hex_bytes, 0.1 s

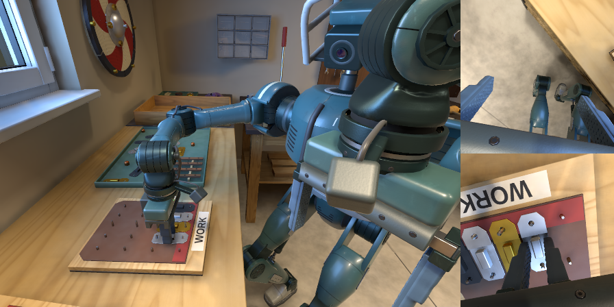R -137 419 390, 1 100 0, -2 0 -100, 19. L 125 205 167, 0 100 0, -58 0 82, 110. Base. Camera 455, 1 46 89, 100 -2 0

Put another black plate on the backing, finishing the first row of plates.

8017FF7BD800800800D46800800800800800800000800800800
